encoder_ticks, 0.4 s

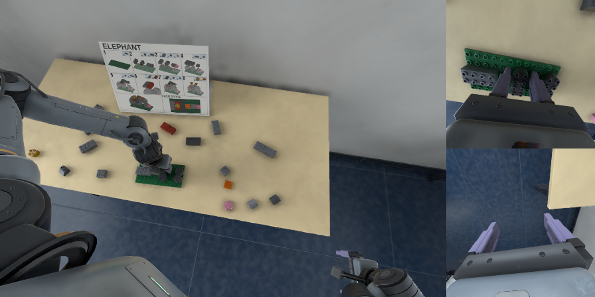R joints -15 5 7 122 20 -109 32, 329 -330 137, 0 0 -100, 84 54 0, 94. L joints 45 72 -100 112 -43 -29 -31, 246 370 28, 0 0 -100, 51 -86 0, 41. Torso joints 515. Base. Camera 205 34 863, 29 22 -93, 60 -80 0
1880,2100,2129,3436,2281,809,2412,94,2565,2870,914,3322,1561,1715,1693,41,515,0,0,2048

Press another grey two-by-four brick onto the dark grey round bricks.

1880,2100,2129,3435,2281,810,2413,94,2579,2887,924,3350,1532,1715,1695,46,516,0,0,2048
